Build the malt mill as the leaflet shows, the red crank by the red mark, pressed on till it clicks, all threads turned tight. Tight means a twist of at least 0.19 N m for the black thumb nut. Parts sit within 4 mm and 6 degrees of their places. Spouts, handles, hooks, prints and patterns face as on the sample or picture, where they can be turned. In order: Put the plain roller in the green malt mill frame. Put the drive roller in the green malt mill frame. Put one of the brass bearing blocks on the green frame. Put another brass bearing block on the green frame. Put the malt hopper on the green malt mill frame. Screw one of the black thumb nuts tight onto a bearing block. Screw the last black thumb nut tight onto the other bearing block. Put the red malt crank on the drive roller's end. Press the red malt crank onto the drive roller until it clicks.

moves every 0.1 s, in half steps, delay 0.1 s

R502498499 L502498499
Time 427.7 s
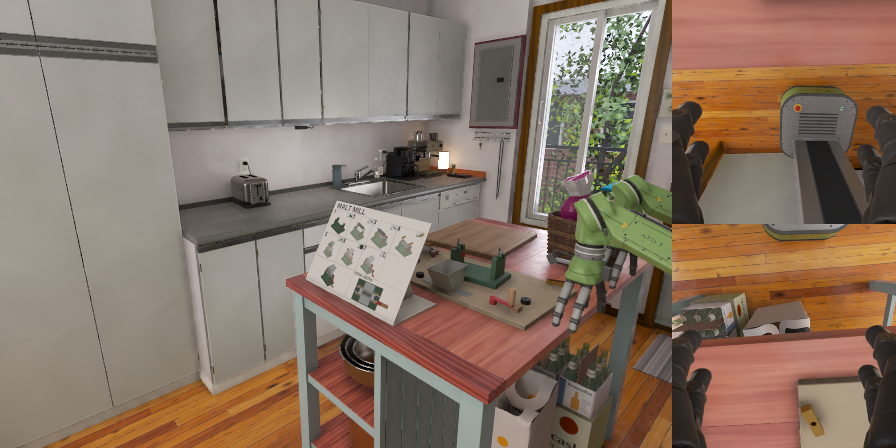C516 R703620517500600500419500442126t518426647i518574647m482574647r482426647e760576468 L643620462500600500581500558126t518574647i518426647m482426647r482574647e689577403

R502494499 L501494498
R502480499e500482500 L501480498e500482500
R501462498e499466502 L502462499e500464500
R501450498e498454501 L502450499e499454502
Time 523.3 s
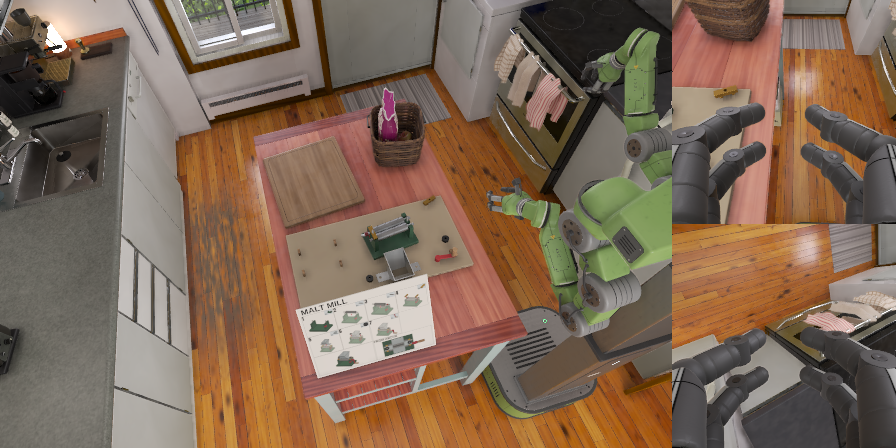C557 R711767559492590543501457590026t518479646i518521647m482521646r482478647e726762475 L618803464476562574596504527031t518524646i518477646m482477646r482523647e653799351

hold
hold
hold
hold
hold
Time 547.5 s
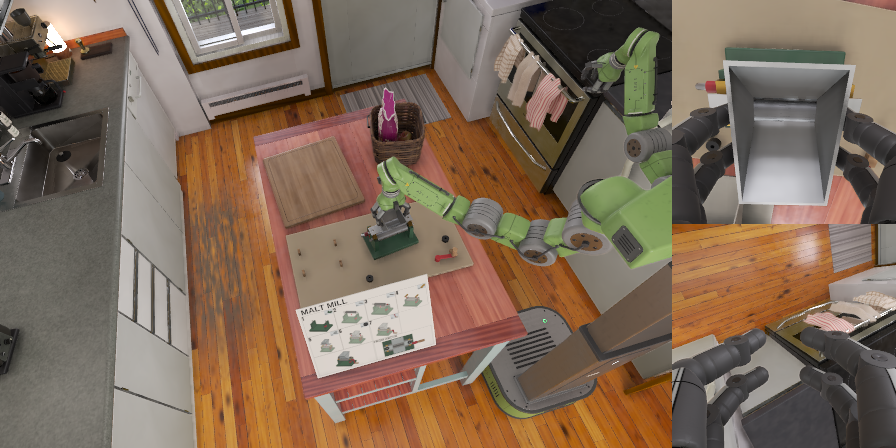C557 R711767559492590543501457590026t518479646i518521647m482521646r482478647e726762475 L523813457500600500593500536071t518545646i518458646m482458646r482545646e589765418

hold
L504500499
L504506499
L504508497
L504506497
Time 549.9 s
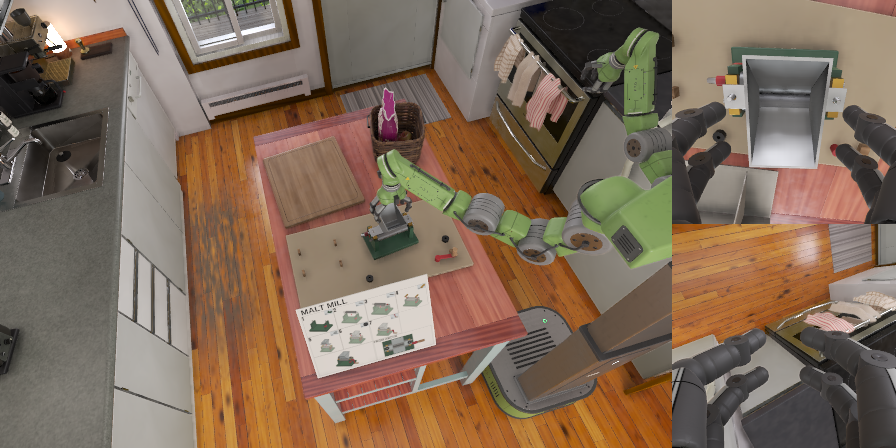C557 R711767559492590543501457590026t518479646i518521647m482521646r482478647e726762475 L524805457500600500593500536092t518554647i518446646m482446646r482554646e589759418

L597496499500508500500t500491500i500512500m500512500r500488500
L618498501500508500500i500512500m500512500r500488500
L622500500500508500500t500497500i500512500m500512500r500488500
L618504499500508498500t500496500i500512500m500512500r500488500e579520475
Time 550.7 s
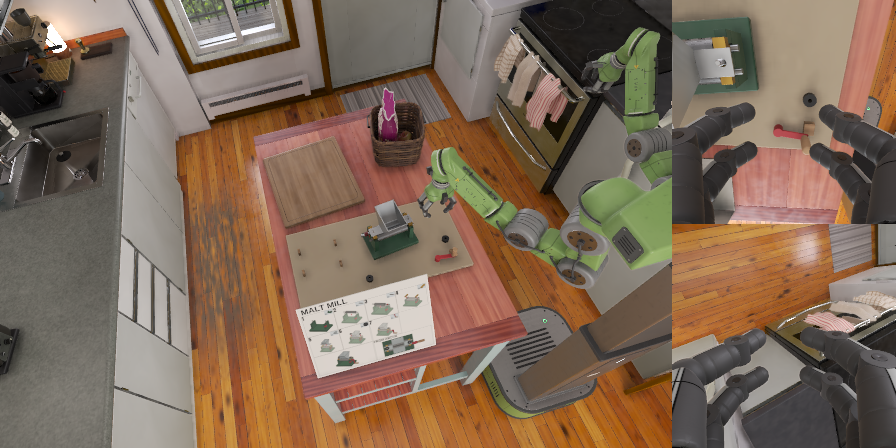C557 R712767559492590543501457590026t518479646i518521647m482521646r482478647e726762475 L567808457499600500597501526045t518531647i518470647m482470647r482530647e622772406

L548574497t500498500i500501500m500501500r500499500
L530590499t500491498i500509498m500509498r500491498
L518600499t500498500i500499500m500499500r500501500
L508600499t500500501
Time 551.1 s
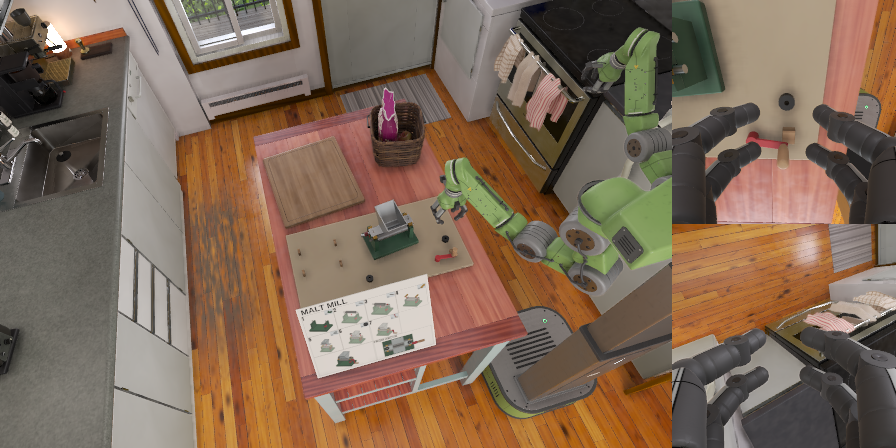C557 R712767559492590543501457590026t518479646i518521647m482521646r482478647e726762475 L576825458499600500597501524034t518526646i518476645m482476645r482524646e627783402

L502588498t500503501
L500562498
L501536496
L502514498
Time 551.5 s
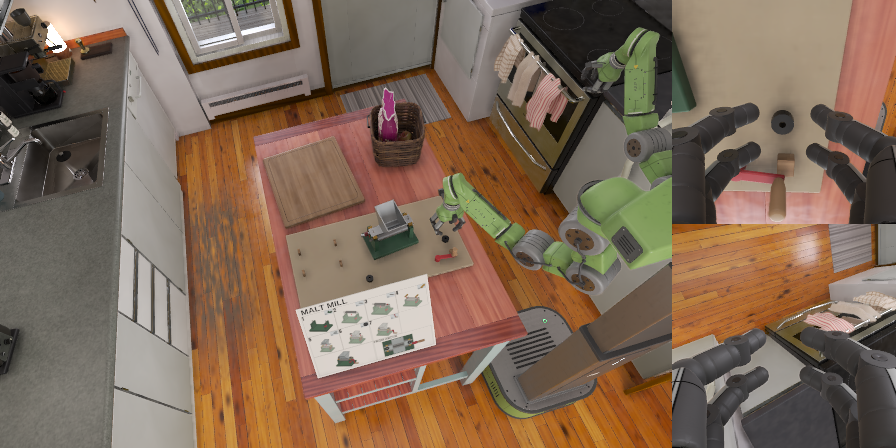C557 R711767559492590543501457590026t518479646i518521647m482521646r482478647e726762475 L576841458500600500597500524041t518529647i518472646m482472646r482528646e628789401

hold
hold
L502498498500502500500
hold
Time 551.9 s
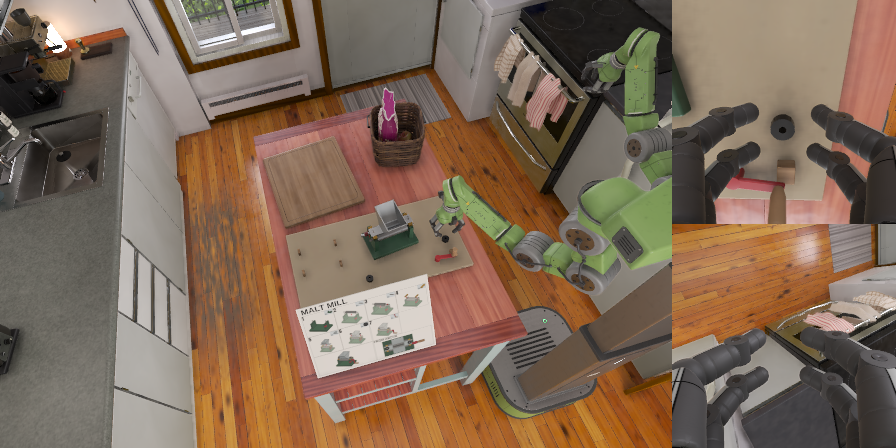C557 R711767559492590543501457590026t518479646i518521647m482521646r482478647e726762475 L576842458500600500597500524041t518529647i518472646m482472646r482528646e629789401

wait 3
L502500498
L500500498
hold
hold
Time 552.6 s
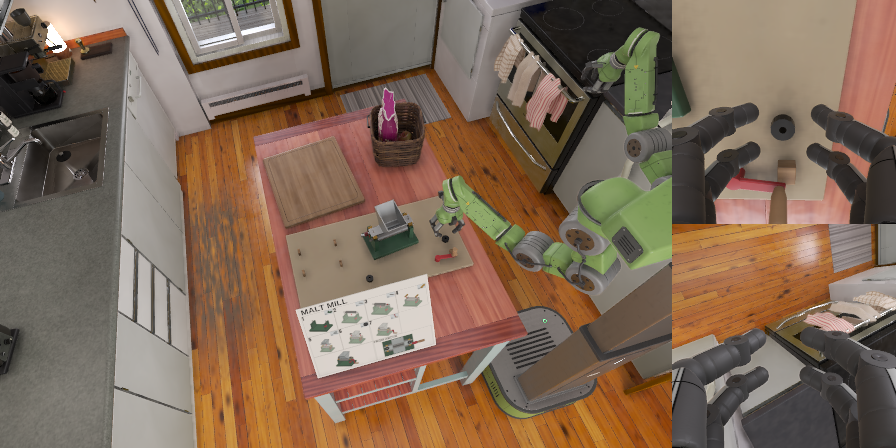C557 R711767559492590543501457590026t518479646i518521647m482521646r482478647e726762475 L576842458500600500597500523041t518529647i518472646m482472646r482528646e628790401

hold
L502506498
L502514498
L502522498
L500526500
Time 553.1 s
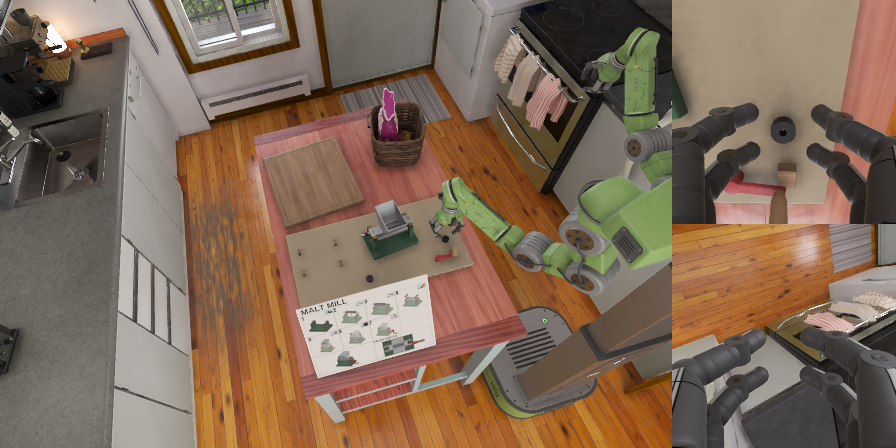C557 R711767559492590543501457590026t518479646i518521647m482521646r482478647e726762475 L576845457500600500597500523041t518529647i518472646m482472646r482528646e629791401

L500528500
L500524498
L502520498
L502514498
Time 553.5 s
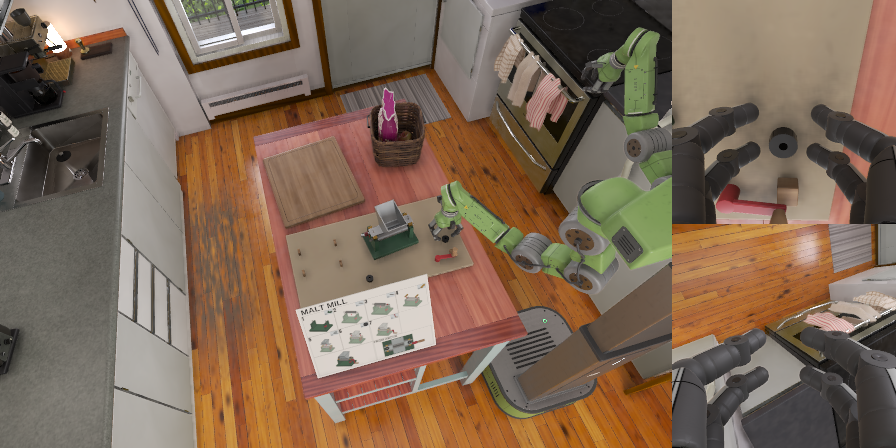C557 R711767559492590543501457590026t518479646i518521647m482521646r482478647e726762475 L576850458500600500597500523041t518529647i518472646m482472646r482528646e629792401

L502510498
L502506498
hold
hold
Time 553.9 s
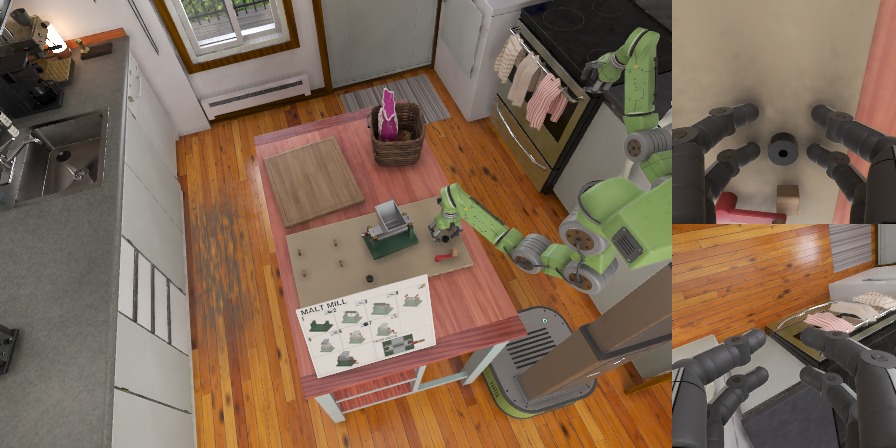C557 R711767559492590543501457590026t518479646i518521647m482521646r482478647e726762475 L576853458500600500597500523041t518529647i518472646m482472646r482528646e629793401

hold
Lt500494500i500505500m500505500r500495500e495520507
L500498498t500489500i500510500m500510500r500490500
Lt500491497i500512497m500512497r500488497e495512507
Lt500499500i500501500m500501500r500499500
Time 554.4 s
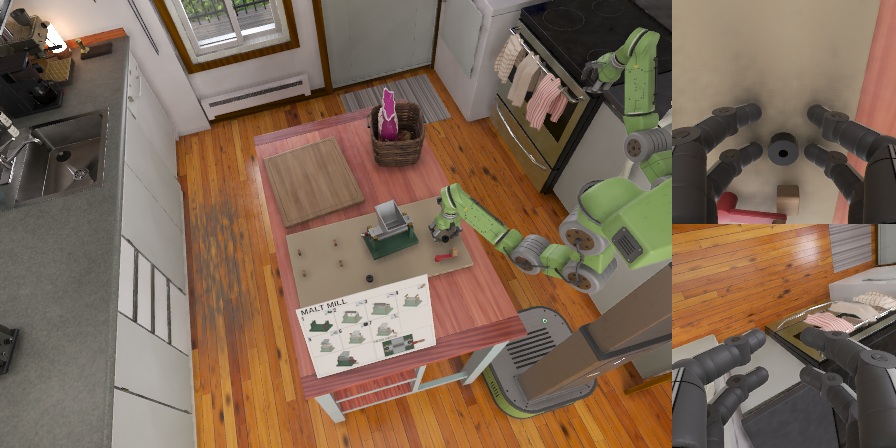C557 R711767559492590543501457590026t518479646i518521647m482521646r482478647e726762475 L576852458500600500597500523027t518521647i518478646m482478646r482522646e629795401

Lt500498501i500502501m500499501r500501501
Lt500489497i500514496m500516495r500484495
Lt500475489i500534483m500535483r500465483
Lt500469482i500542472m500545471r500455471
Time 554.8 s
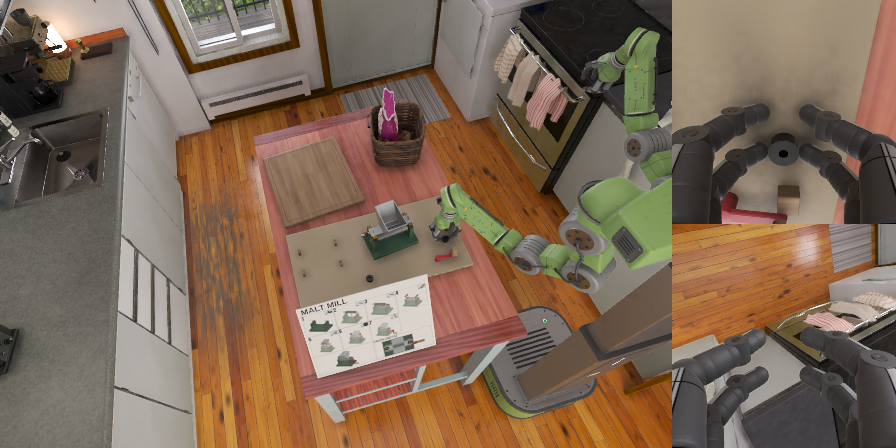C557 R711767559492590543501457590026t518479646i518521647m482521646r482478647e726762475 L576852458500600500597500523017t518517646i518483646m482480646r482520646e629795401

Lt500510504i500487505m500500501r500500501
Lt500512505i500484507m500499502
Lr500500502
L502496498
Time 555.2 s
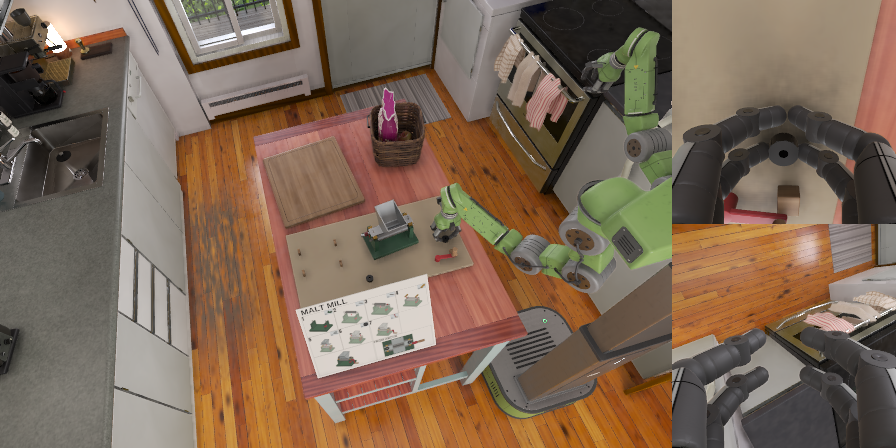C557 R711767559492590543501457590026t518479646i518521647m482521646r482478647e726762475 L576852458500600500597500523014t518516646i518486645m482480647r482520647e629795401

L502486498m500502500
L502472500i500500501
L500448500m500503499r500497499e493486507
L500426498t500499500i500501500e490480510
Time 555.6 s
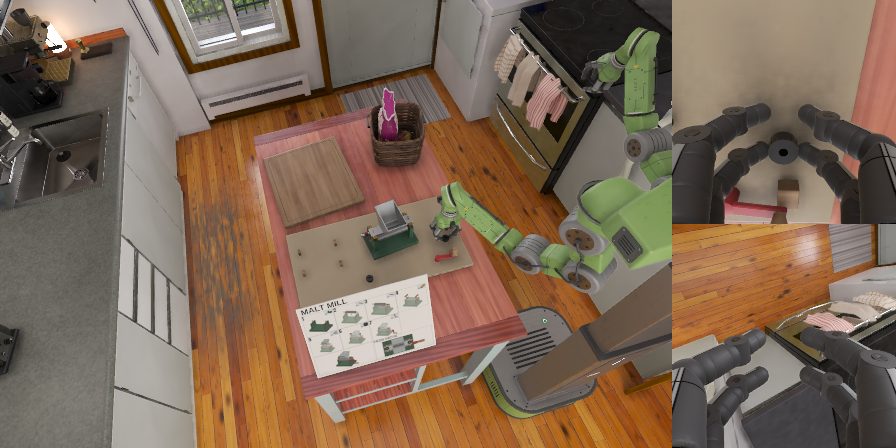C557 R711767559492590543501457590026t518479646i518521647m482521646r482478647e726762475 L576848458500600500597500523021t518519647i518481647m482480648r482520648e628793401

L496416499500506498500m500504499
L492420499500512498500r500497498
L484430503500520500500r500496498
L478438504500528500500m500504499
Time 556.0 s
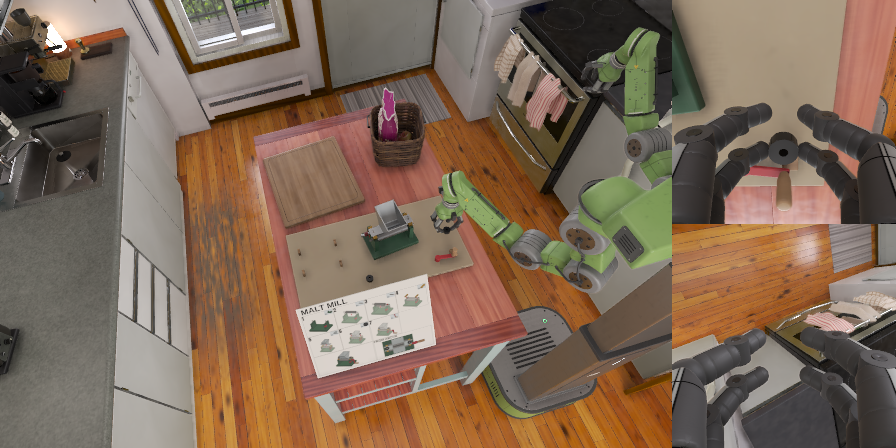C557 R711767559492590543501457590026t518479646i518521647m482521646r482478647e726762475 L575834458500600500598500519019t518518647i518482647m482481647r482520647e627788403

L472450505500536500500
L467462506498544500500r500496499
L461474507498550500500m500505498
L457480508500556500500r500495499
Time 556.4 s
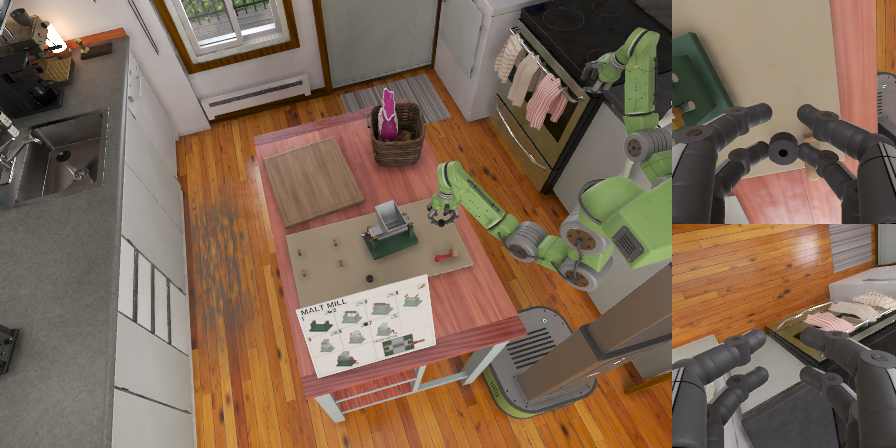C557 R711767559492590543501457590026t518479646i518521647m482521646r482478647e726762475 L569823459500600500600500493019t518518647i518482647m482481647r482519647e622783407

L455486508500560500500
L453486509500562500500m500505498
L453488509500562500500
L453488509502562502500r500494498
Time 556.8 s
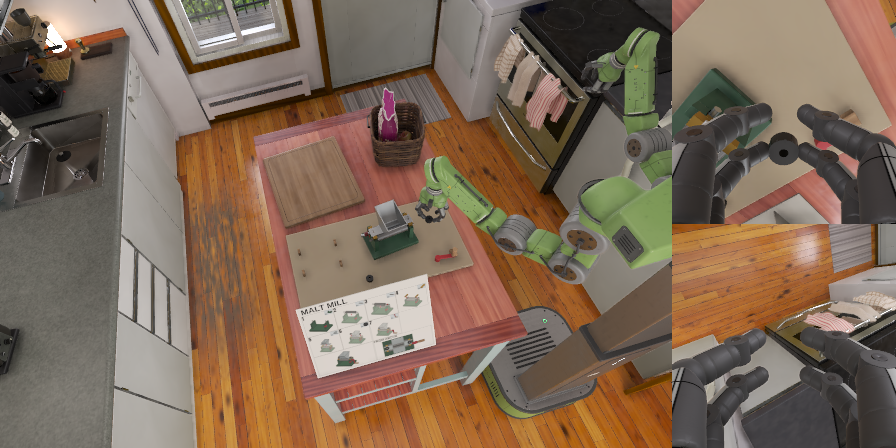C557 R711767559492590543501457590026t518479646i518521647m482521646r482478647e726762475 L560820461501600499588499453019t518518647i518482647m482481647r482519647e614781412

L455488508502562502500m500505499
L455486508500562502500m500506499
L461486507500554500500r500494498
L469490506500544500500m500506498r500494498
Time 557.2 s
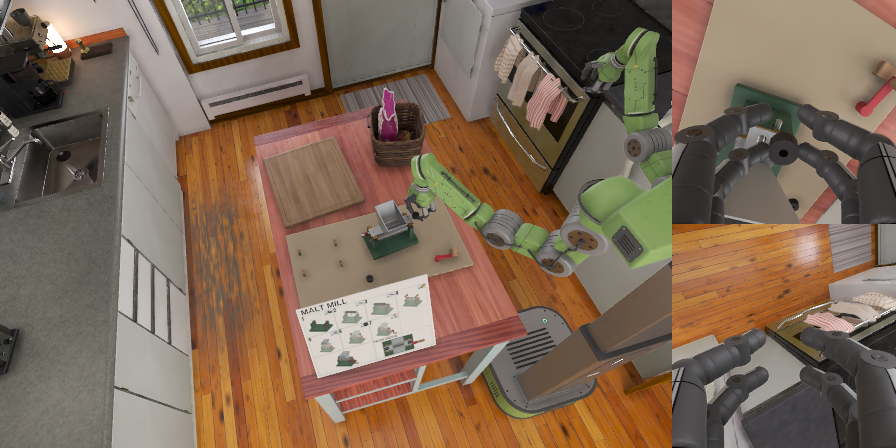C557 R711767559492590543501457590026t518479646i518521647m482521646r482478647e726762475 L549818464500600500558500419019t518518647i518482647m482481647r482519647e605780417

L478492502500532502500
L488494500500520502500r500493498
L496496499m500507498
hold
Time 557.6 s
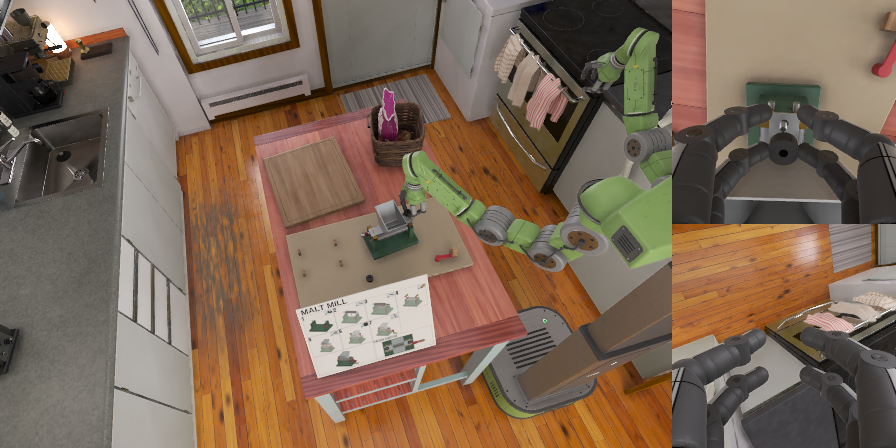C557 R711767559492590543501457590026t518479646i518521647m482521646r482478647e726762475 L543817465500600499536499407019t518518647i518482647m482481647r482519647e600778419

hold
hold
hold
L504500499500494500500
L506502501502488500500
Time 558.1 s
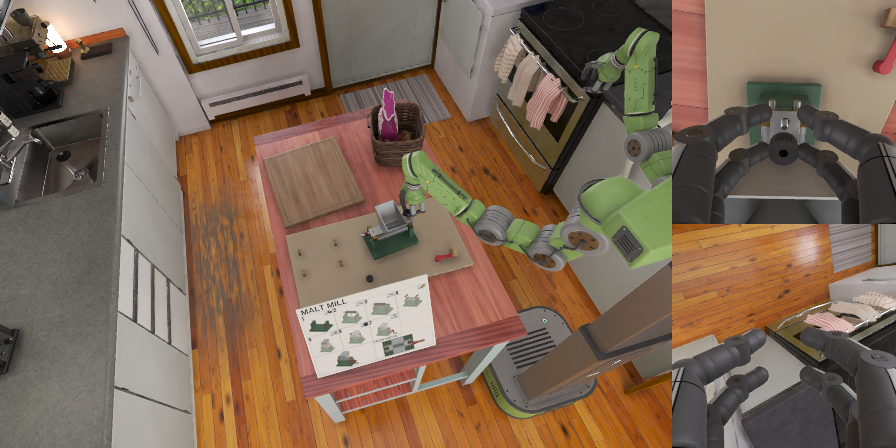C557 R711767559492590543501457590026t518479646i518521647m482521646r482478647e726762475 L543817465500600500536499407019t518518647i518482647m482481647r482519647e601779419

Re498502502 L509506503502484502500r500492497e506496499
Re499504504 L509510503500482502500m500508497e508494499
Re499504504 L506514501500488500500e506498499
L506518499e502506502
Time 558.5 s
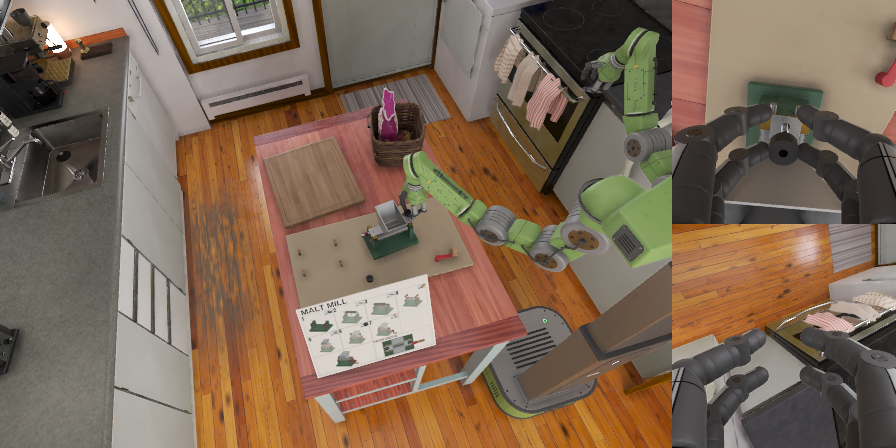C557 R711767559492590543501457590026t518479646i518521647m482521646r482478647e726762475 L544818466500600500546500411019t518518647i518482647m482481647r482519646e602778419

L504518497e500510500
L502516498e500510500
L502516498m500508498r500492498e502508500
L504514497500506502500
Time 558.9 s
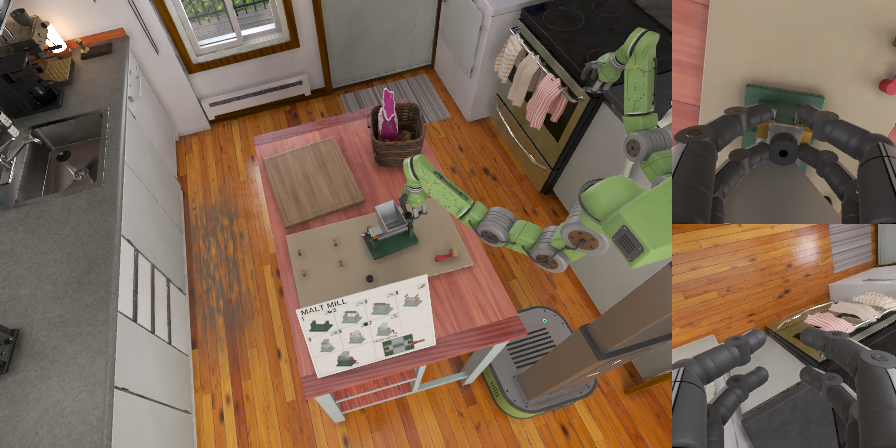C557 R711767559492590543501457590026t518479646i518521647m482521646r482478647e726763476 L544823466500600500547500412019t518518647i518482647m482481646r482519646e602780418

L503508495500516502500r500491498
L505502495500526500500m500509498
L505500493500532500500
L505500493500536500500r500491497
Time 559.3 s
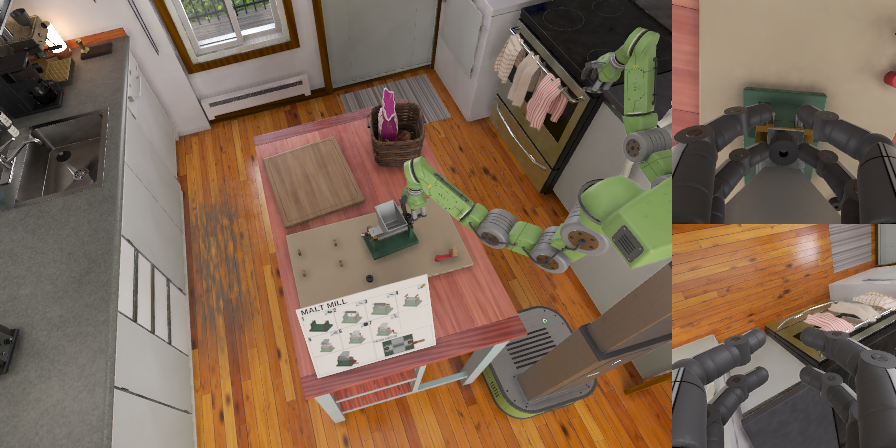C557 R711767559492590543501457590026t518479646i518521647m482521646r482478647e726763476 L545824465500600500535500406019t518518647i518482647m482481647r482518647e603782418

L503500493500536500500m500509497
L503500493500534500500
L503500493500528500500
L503500495500520498500
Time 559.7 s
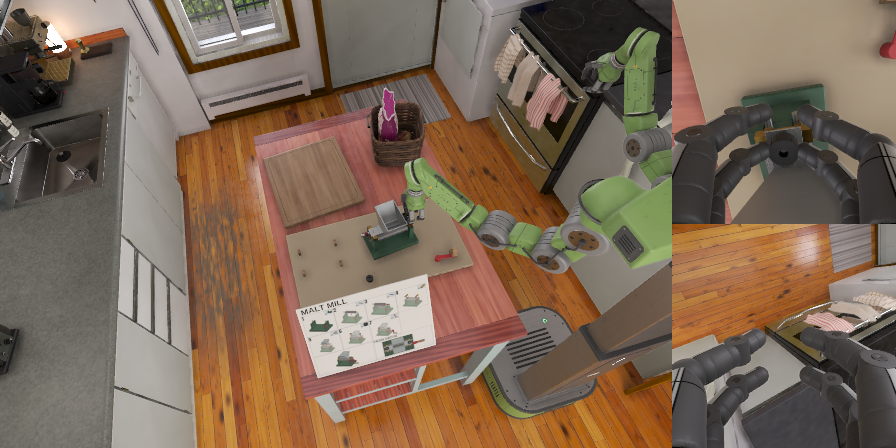C557 R711767559492590543501457590026t518479646i518521647m482521646r482478647e726763476 L545824464500600500513500401019t518518647i518482647m482482647r482519647e603783417

L504500497500510498500
L502500498500504500500
hold
Lr500490497
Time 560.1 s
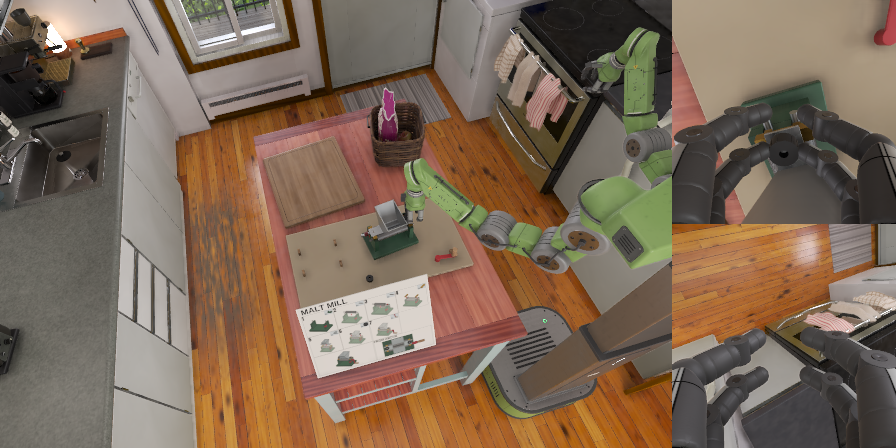C557 R711767559492590543501457590026t518479646i518521647m482521646r482478647e726763476 L545824464500600500503500400019t518518647i518482647m482482647r482519647e603783417

Lt500503500i500497500m500506497r500493497
Lt500507500i500493500m500501497r500498497
Lm500500498r500499498
Lm500499498r500499498
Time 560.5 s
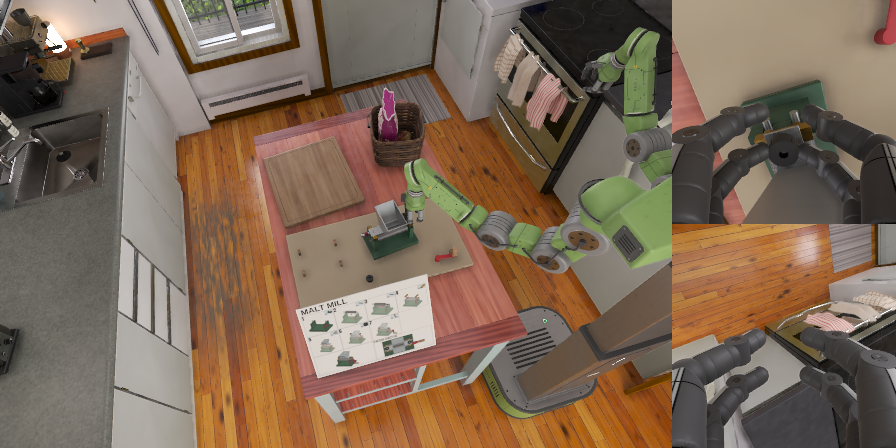C557 R711767559492590543501457590026t518479646i518521647m482521646r482478647e726763476 L545825464500600500504500400030t518523647i518477647m482481645r482520645e603783417

Lm500499500r500500499
Lm500498500r500501500
Lm500497501r500501500
Lm500496502r500502501
L502496500500496500500r500503502
L502494502500478500500
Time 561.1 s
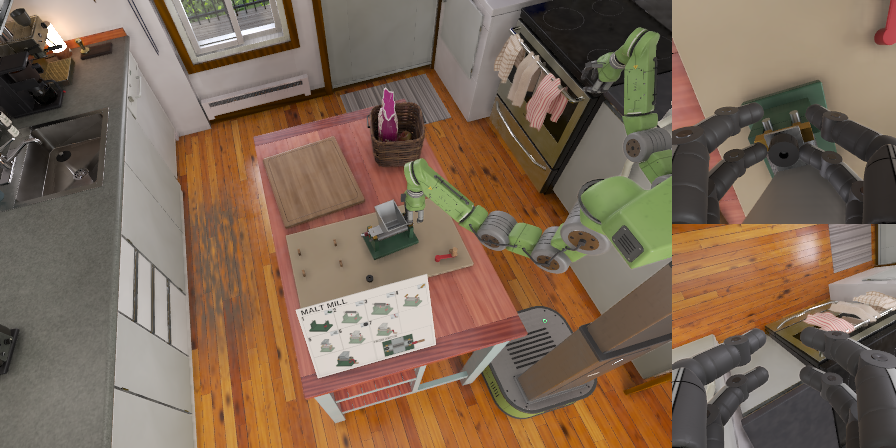C557 R711767559492590543501457590026t518479646i518521647m482521646r482478647e726763476 L545825464500600500504500400033t518524647i518476647m482477646r482521645e603783417

L498492502500460500500r500502501
L483494497500456500500
L470496489500462500500
L478496482500476502500
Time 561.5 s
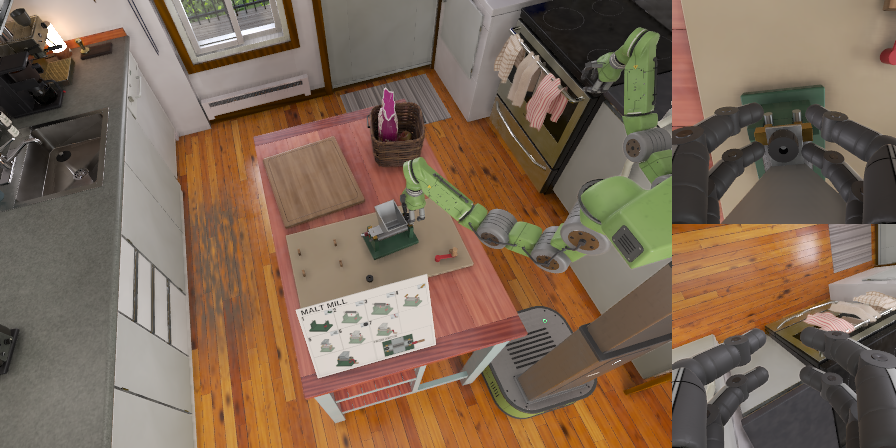C557 R711767559492590543501457590026t518479646i518521647m482521646r482478647e726763476 L542824464500600500529500404033t518524647i518476647m482476647r482524647e601780418

L505498481
L546498494
L573498511e542518494
Re500496500 L553498535
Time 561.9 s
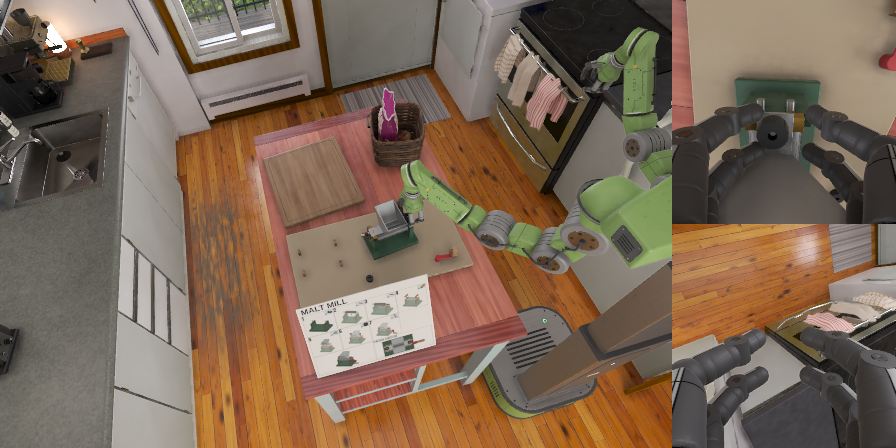C557 R711767559492590543501457590026t518479646i518521647m482521646r482478647e726763476 L543824462499600500536500407033t518525647i518476647m482473647r482524647e603781416

L506498544500502498500m500507499
L452498525m500503499
L426500493m500501500
L450500462
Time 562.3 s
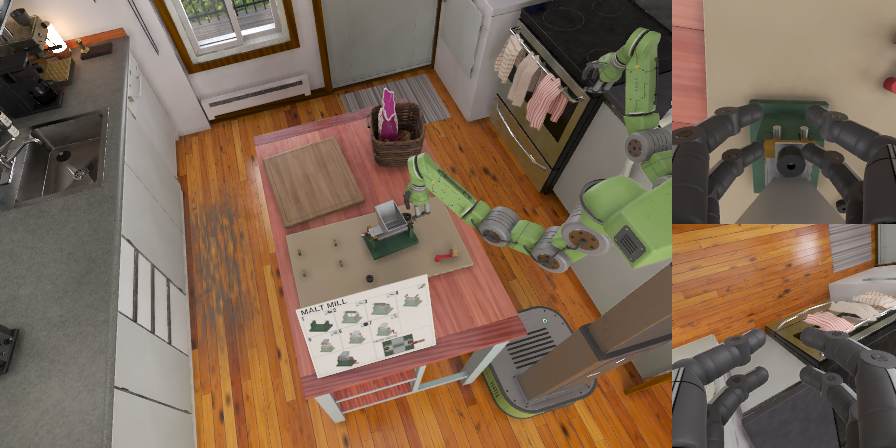C557 R712767559492590543501457590026t518479646i518521647m482521646r482478647e726762475 L544824468500600499536499407033t518525647i518476647m482476647r482530648e600779420

L497500452r500493499
L551500468
L578494502r500499500
L553496535
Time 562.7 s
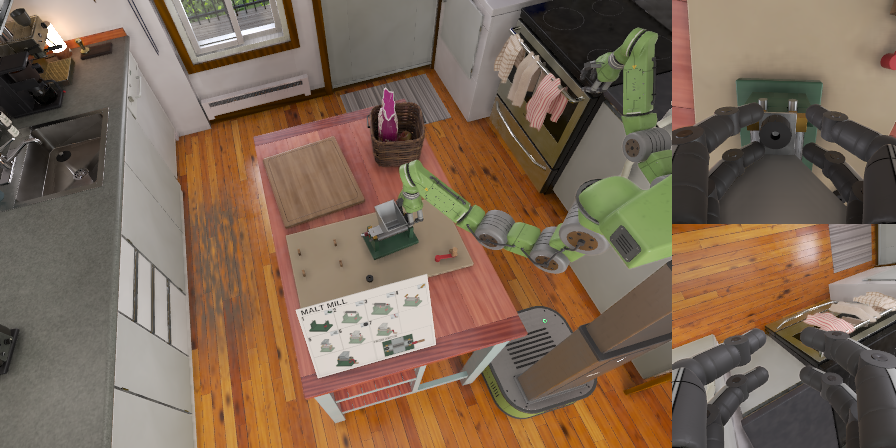C557 R710767559493590543501457590026t518479646i518521647m482521646r482478647e726762475 L545824462500600501536501407033t518525647i518476647m482470648r482524647e606782415

L508500545m500507498
L454500527
L426500493m500501500
L448500463e474502492
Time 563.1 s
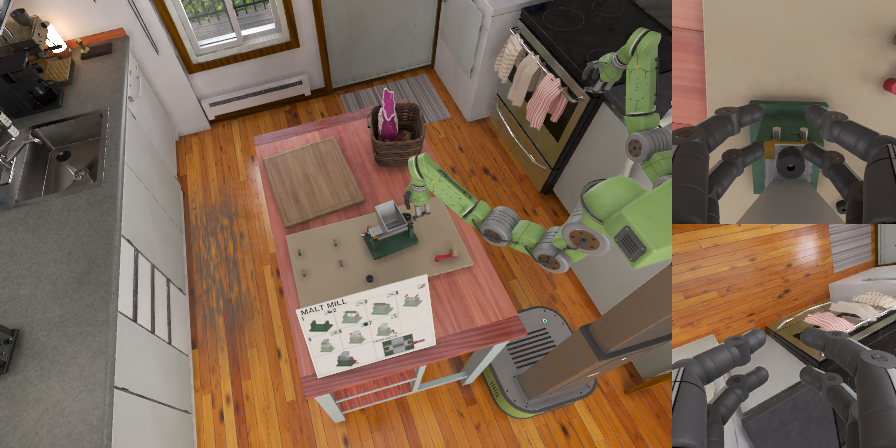C557 R712767559492590543501457590026t518479646i518521647m482521646r482478647e726762475 L546824469500600500535500406033t518525647i518476647m482476646r482525647e603779420

L495500450r500492498e509522474
L549498469r500497499
L578494502
L557496534
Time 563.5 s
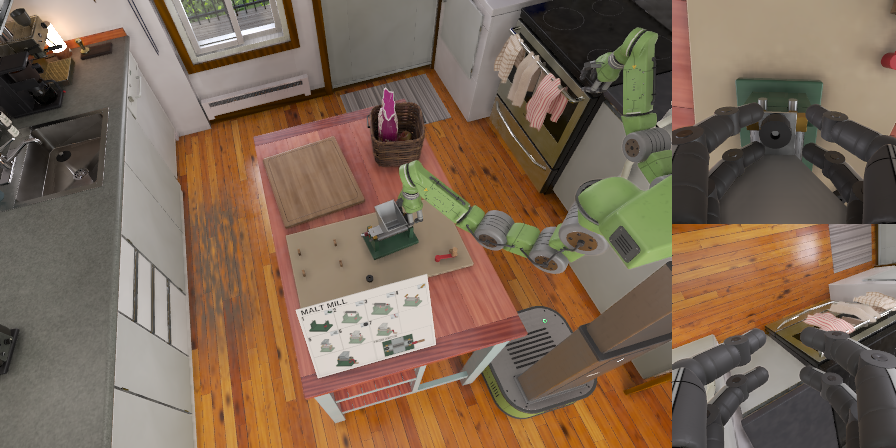C557 R710767559493590543500457590026t518479646i518521647m482521646r482478647e726762475 L545824462500600501536501407033t518525647i518476647m482470648r482524646e606782415

L508498545m500507498
L452498527
L426502493m500501500
L450500462
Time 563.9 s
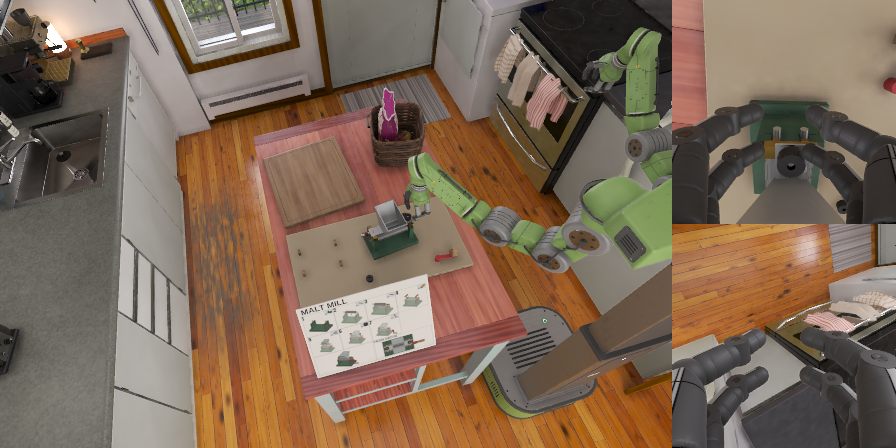C557 R712767559492590543501457590026t518479646i518521647m482521646r482478647e726762475 L544824468500600499536499407033t518525647i518476647m482476646r482530647e600779420

L495500450m500499500r500492499
L549498469r500497500
L580496502e550520487
L555496535e523506512
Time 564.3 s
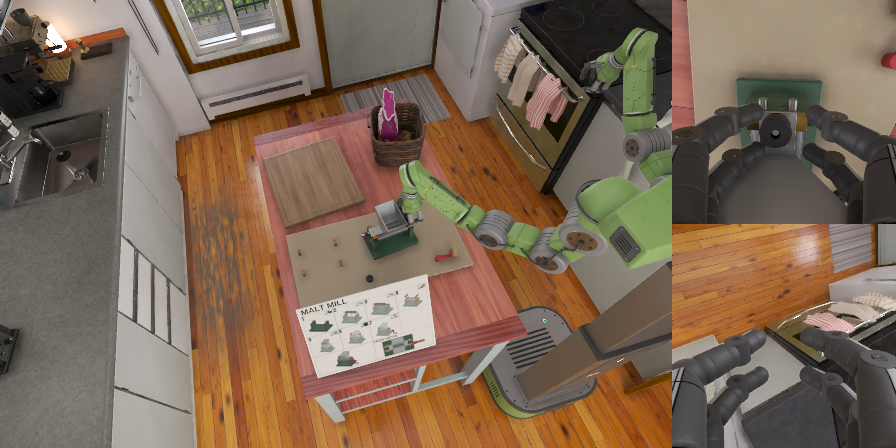C557 R710767559493590543500457590026t518479646i518521647m482521646r482478647e726762475 L545824462500600501536501407033t518525647i518476647m482470647r482524647e606782415

L508498545m500508499
L452498527m500503500
L424502494
L450502462
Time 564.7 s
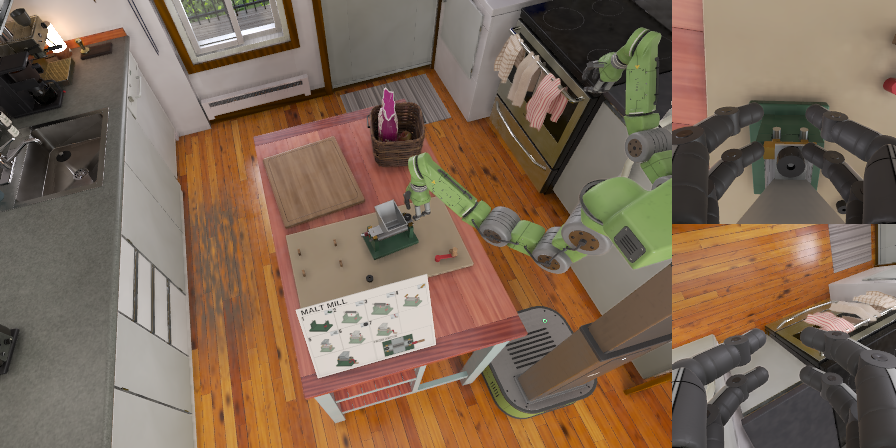C557 R712767559492590543501457590026t518479646i518521647m482521646r482478647e726762475 L544824468500600499536499407033t518525647i518476647m482476647r482530648e600779420

L497500450
L549498469
L578496502e550520487
Re499498504 L555496535e521508513
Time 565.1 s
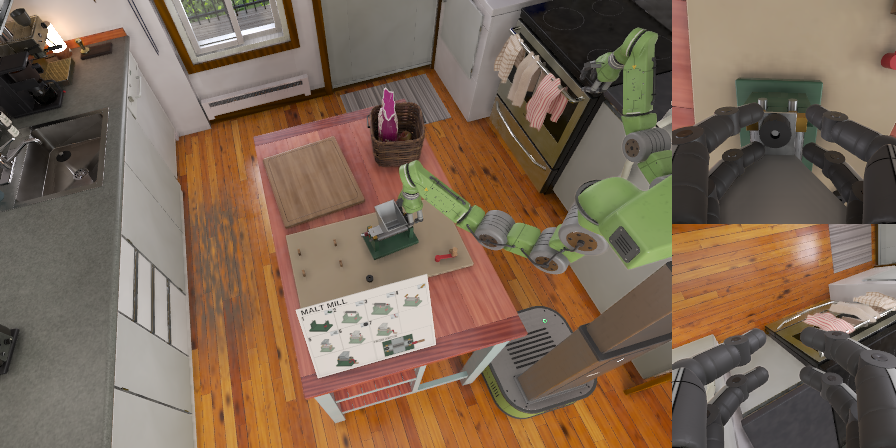C557 R710767559493590543500457590026t518479646i518521647m482521646r482478647e726762475 L545824462500600501536501407033t518525647i518476647m482470648r482524647e606782415

L508498545m500507498
L452498527
L424502498m500501500
L440500484
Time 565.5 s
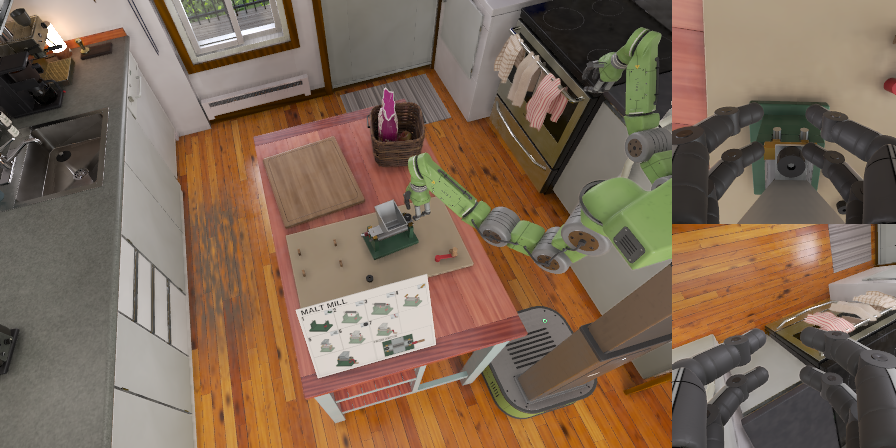C557 R712767559492590543501457590026t518479646i518521647m482521646r482478647e726762475 L544824469500600499536499407033t518525647i518476647m482476646r482531648e600779421

L472500491
Lr500495499
Lr500499500
hold
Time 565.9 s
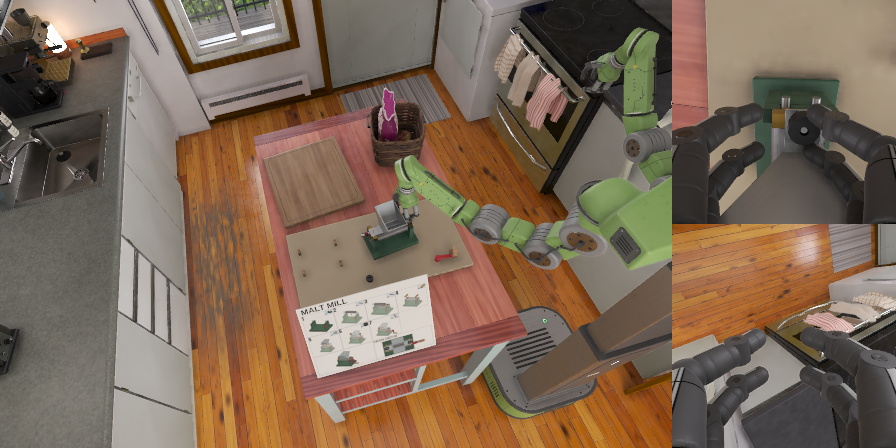C557 R711767559492590543501457590026t518479646i518521647m482521646r482478647e726762475 L538824467501600500536500407034t519526647i518476647m482476647r482524647e598779421

L507498482
L515500459t499499500
L542500462t500499500
L574498491
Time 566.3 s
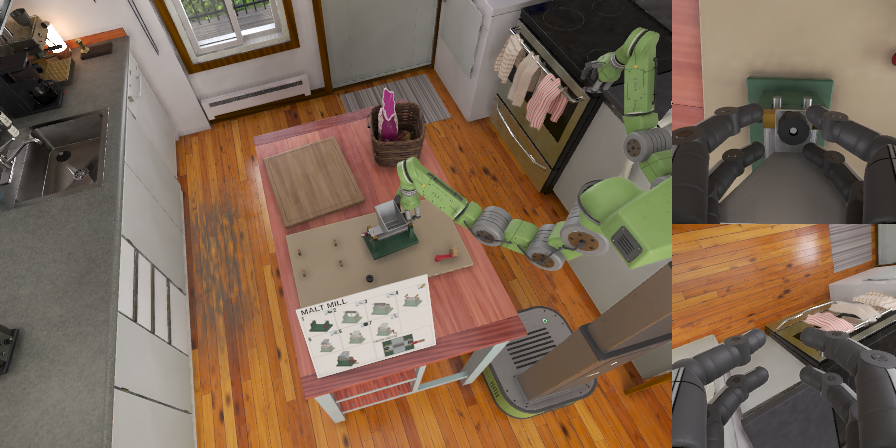C557 R711767559492590543501457590026t518479646i518521647m482521646r482478647e726762475 L540824462500600500536500407033t518525647i518476647m482476647r482524647e602781416

L565496523
L526500544
L474498537m500505499
L432500508m500501500
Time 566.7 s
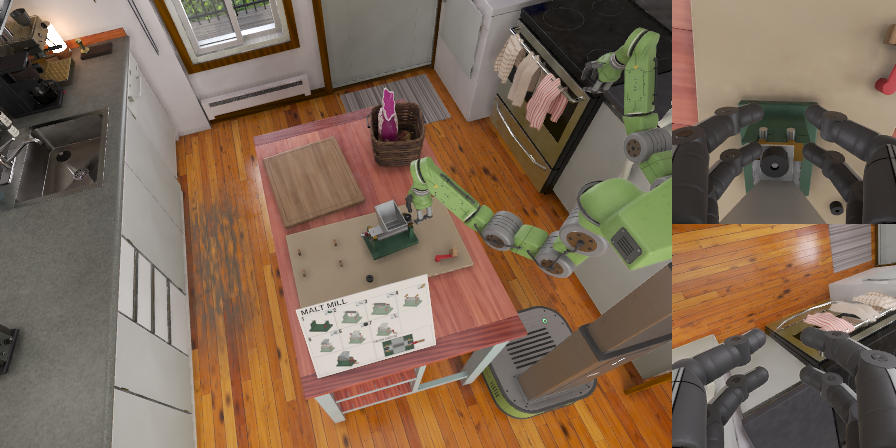C557 R712767559492590543501457590026t518479646i518521647m482521646r482478647e726762475 L550824466500600500536500407032t519524647i518476647m482475647r482524647e606781417

L438500473t500501500
L475500450
L529502460r500495499
L573496489r500498499
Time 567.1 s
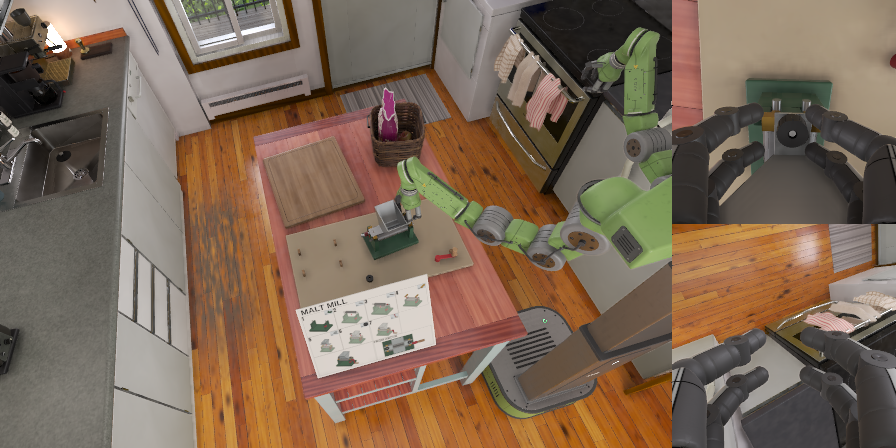C557 R711767559492590543501457590026t518479646i518521647m482521646r482478647e726762475 L540825464501600500536500407033t519525647i518476647m482476647r482526647e600779418

L567494522
L529498546m500508498
L474498537r500501500
L430500509m500501499
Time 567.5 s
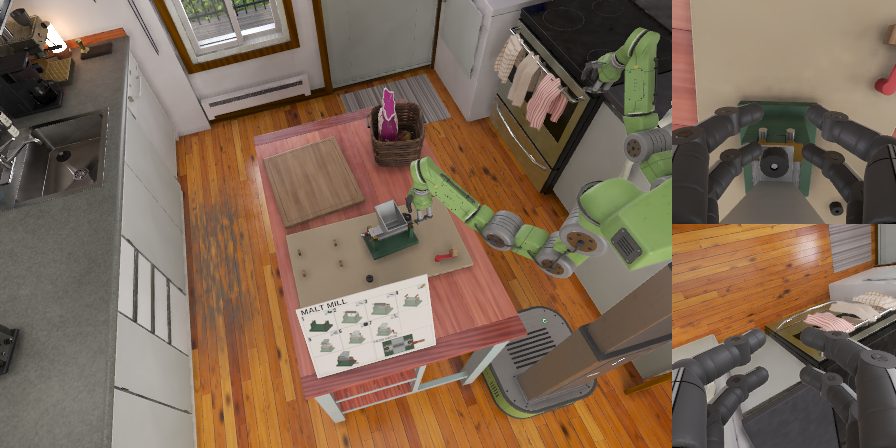C557 R712767559492590543501457590026t518479646i518521647m482521646r482478647e726762475 L549824468500600500535500406033t519525647i518476647m482475647r482524646e604780419

L434500473
L475500450r500493499
L529502458
L573496489r500498500
